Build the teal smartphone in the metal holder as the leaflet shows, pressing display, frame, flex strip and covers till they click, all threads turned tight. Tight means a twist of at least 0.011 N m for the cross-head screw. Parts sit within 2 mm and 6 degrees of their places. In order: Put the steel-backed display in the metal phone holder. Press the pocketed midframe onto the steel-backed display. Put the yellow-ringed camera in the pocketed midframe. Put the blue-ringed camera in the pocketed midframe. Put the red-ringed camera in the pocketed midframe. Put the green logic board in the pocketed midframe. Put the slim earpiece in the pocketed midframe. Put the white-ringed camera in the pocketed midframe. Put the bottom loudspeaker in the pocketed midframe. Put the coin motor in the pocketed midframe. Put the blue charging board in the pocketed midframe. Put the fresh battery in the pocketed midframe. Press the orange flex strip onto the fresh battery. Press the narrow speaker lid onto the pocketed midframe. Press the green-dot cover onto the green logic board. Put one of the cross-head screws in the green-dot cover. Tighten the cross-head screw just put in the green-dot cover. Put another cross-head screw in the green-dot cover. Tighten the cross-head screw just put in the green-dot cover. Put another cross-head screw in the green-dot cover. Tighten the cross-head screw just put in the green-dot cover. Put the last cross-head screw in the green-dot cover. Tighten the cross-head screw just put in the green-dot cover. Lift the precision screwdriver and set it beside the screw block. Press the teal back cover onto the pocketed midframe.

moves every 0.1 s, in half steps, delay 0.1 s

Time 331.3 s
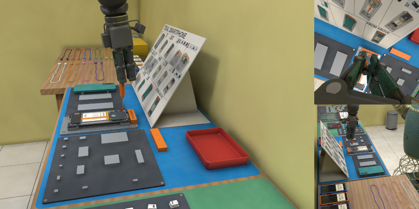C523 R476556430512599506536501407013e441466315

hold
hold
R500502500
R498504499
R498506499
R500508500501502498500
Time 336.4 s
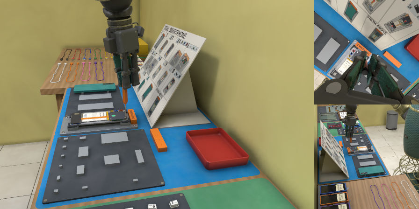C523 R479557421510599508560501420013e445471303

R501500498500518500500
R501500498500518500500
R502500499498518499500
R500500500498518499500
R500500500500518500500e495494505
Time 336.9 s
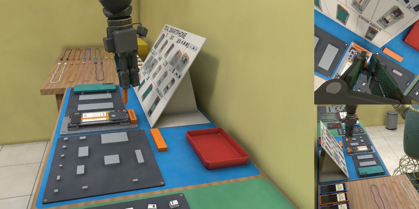C523 R480557420511599506545500411013e443468305

R501500498500518500500
R503500497500518500500
R501500498500518500500
R501500498501518498500
R501500498500518500500
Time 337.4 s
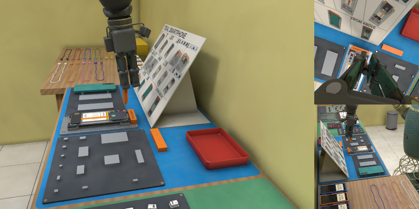C523 R480557420512599504529500404013e440466307

R501500498500518500500e496494507
R501500498500518500500
R501500498500520500500
R501500498500522500500
R501500498500524500500
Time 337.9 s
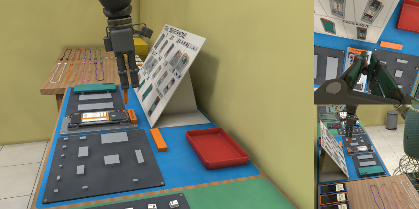C523 R480557419513599502512501401013e438463309

R501500496500524500500e491492510
R499500498500524500500
R499500498500526500500
R499500498498526499500
R499500496498524499500e493492511
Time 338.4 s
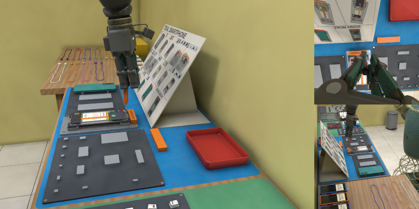C523 R480557418513599499488501401013e435460312

R499500498500524500500
R499500498500526500500
R499500498500526500500
R499498498500524500500
R499498496500524500500
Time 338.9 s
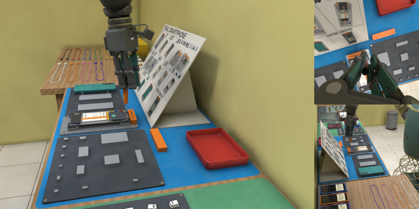C523 R480557417512599495465500406013e432457315

R499500496500524500500e491494510
R498500499500524500500
R499500498500526500500
R499498498500526500500
R497498497500524500500e494492509
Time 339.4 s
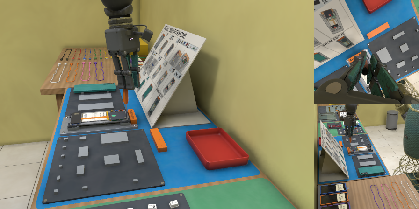C523 R480557416511599493444500417013e429454319

R497500497500524500500
R499500498500526500500
R498500499500526500500
R497500497500524500500
R497498497500524500500e492496508
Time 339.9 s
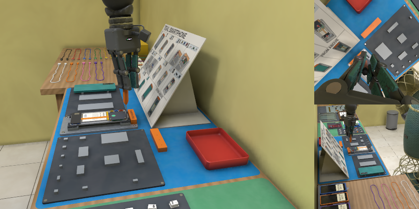C523 R479557416509599490426500433013e426452322

R497498497500526500500
R498500499499526502500
R498500499500524500500
R496500499500522500500
R496498499500514500500
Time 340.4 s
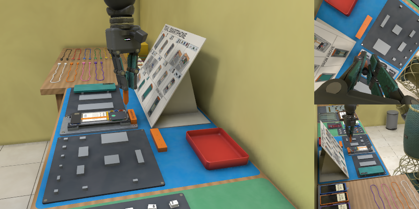C523 R479557415506599488412500452013e423450325

hold
R500500500
hold
hold
R500500500500494500500
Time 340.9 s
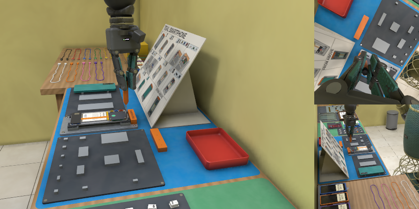C523 R478557415506599488409500458013e422450326

R500500500500488500500
R500496500e506504491
R500494500
R500492500
R499492502500494500500
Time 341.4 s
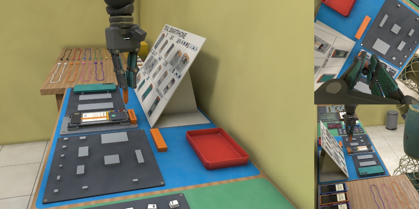C523 R479556415506599488412500453013e423450325

R498494506500466500500
R500498508500436500500e527518468
R500500506500422500500e536526458
R500502506500420500500
R500500508502422501500e534530457
